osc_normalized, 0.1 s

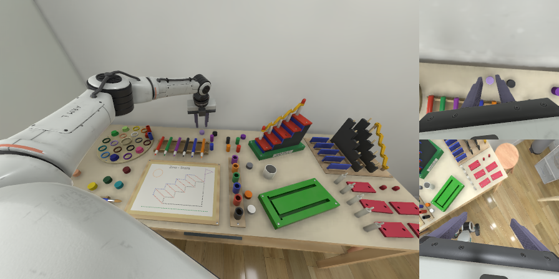R 328 -419 1108, 17 -4 -98, -26 -97 0, 128. L 660 372 814, 24 18 -96, 60 -80 0, 38. Base. Head 29 43. Camera 142 40 1276, 64 35 -68, 48 -88 0

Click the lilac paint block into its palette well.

[0.000, 0.000, 0.000, 0.000, 0.000, 0.000, -1.00, -0.002, 0.002, -0.066, 0.000, 0.000, 0.000, 0.41, 0.000, 0.000, 0.000, 0.000, 0.000]
